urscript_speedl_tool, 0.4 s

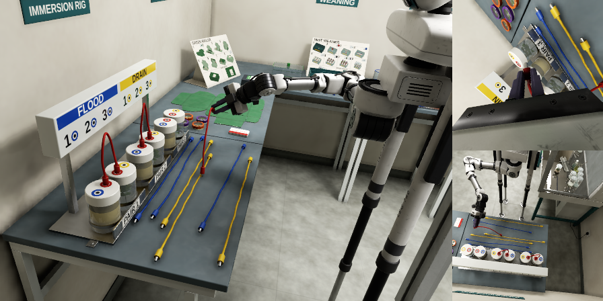R 0 476 1198, -74 59 31, 38 76 -53, 14. Camera 668, 4 48 88, 100 -8 0

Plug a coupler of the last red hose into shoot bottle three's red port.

speedl(in_tool([-0.053, -0.119, 0.063, 0.13, -0.92, 0.95]), a=5)
rq_move(255)
